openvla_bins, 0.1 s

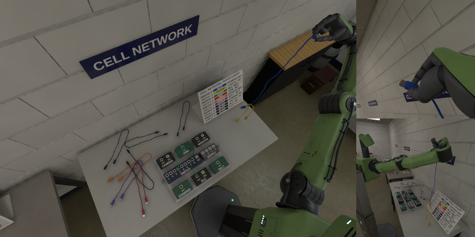R 497 -300 602, -87 49 -6, -46 -86 -24, 3, tips 17 33 124, 16 58 125, 7 45 62, -10 44 55. Base. Camera 2116, 2 -42 -91

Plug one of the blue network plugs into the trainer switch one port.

128 128 128 128 128 128 1 128 128 128 128 128 128 128 128 128 128 128 128 128 128 128
